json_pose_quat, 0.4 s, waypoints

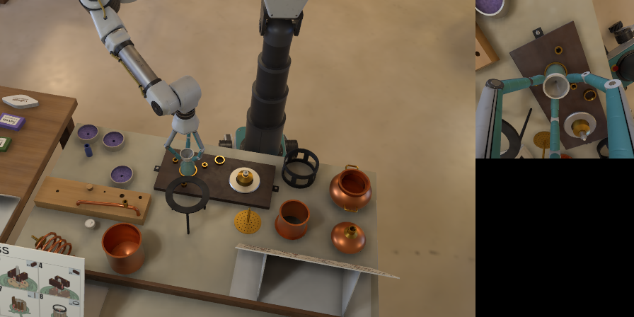R 352 -321 116, -1 -1 -100, -40 92 0, 42, tips 0 -26 199, 26 15 199, -24 14 199. Base. Camera 1339 -270 1365, -61 7 -79, 5 100 6
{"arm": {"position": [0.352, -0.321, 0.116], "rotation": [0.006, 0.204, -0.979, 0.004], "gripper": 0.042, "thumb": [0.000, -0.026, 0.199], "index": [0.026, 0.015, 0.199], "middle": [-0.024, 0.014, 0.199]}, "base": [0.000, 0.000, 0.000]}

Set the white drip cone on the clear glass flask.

{"arm": {"position": [0.352, -0.322, 0.115], "gripper": 0.049, "thumb": [0.000, -0.029, 0.199], "index": [0.028, 0.017, 0.199], "middle": [-0.026, 0.015, 0.199]}}
